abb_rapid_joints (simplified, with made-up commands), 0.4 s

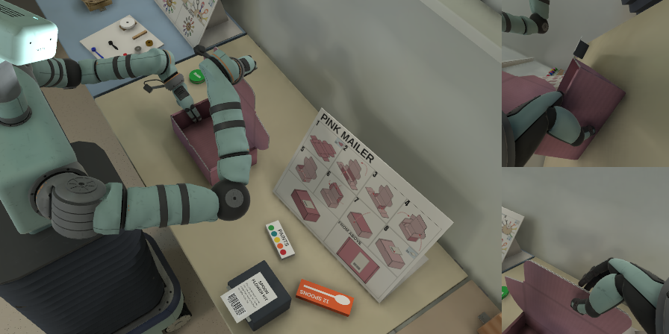R joints 72 38 -37 102 79 -95 102, 562 -23 290, 4 47 -88, 100 1 5, 21, tips 13 22 104, 18 55 105, 3 56 105. L joints 30 34 -24 96 98 -75 -45, 481 115 22, 25 -21 -95, 0 98 -21, 3, tips 11 -32 103, 18 -48 104, 4 -49 105. Torso joints 248. Base. Camera 98 -805 1207, 30 47 -83, 84 -54 0
T_ROB_R: MoveAbsJ [72.0,38.3,-37.5,102.5,79.5,-95.1,101.8], v10, fine, tool0;
T_ROB_R: g_MoveTo 21.5;
T_ROB_R: Set_thumb [12.6,21.7,104.0];
T_ROB_R: Set_index [17.9,55.3,105.2];
T_ROB_R: Set_middle [3.4,56.2,105.1];
T_ROB_L: MoveAbsJ [29.8,34.3,-24.4,95.7,98.0,-74.9,-45.3], v10, fine, tool0;
T_ROB_L: g_MoveTo 3.4;
T_ROB_L: Set_thumb [11.1,-32.4,102.6];
T_ROB_L: Set_index [17.5,-47.8,104.1];
T_ROB_L: Set_middle [4.0,-49.1,104.7];
Set_torso [248.4];
Set_base [0.0,0.0,0.0];

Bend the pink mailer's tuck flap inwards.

T_ROB_R: MoveAbsJ [71.5,38.3,-37.6,102.6,78.9,-94.7,101.5], v20, fine, tool0;
T_ROB_R: g_MoveTo 12.1;
T_ROB_R: Set_thumb [12.8,22.9,104.8];
T_ROB_R: Set_index [17.8,52.9,105.1];
T_ROB_R: Set_middle [3.4,53.2,105.0];
T_ROB_L: MoveAbsJ [29.5,33.8,-24.5,95.0,97.6,-74.5,-46.6], v10, fine, tool0;
T_ROB_L: g_MoveTo 0.0;
T_ROB_L: Set_thumb [15.1,-57.7,89.1];
T_ROB_L: Set_index [16.2,-31.9,96.2];
T_ROB_L: Set_middle [3.6,-40.0,100.9];
Set_base [0.1,-0.1,0.0];
